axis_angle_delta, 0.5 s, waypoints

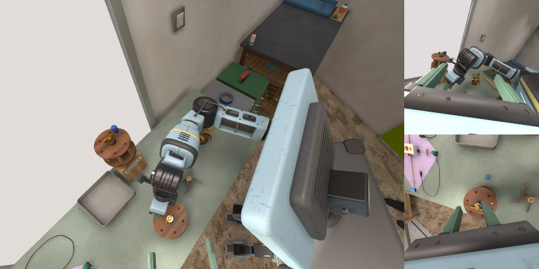R 502 2 1058, 21 24 -95, -10 -96 -26, 44. L 399 118 1297, 28 -95 -11, -95 -29 10, 110. Base. Camera 379 101 1757, -1 -51 -86, -100 -7 5

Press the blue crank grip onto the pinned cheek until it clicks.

right position: 2.8 -2.0 1.8; rotation: 0.17 -0.60 0.78 28.9
base: 0.0 0.0 0.0
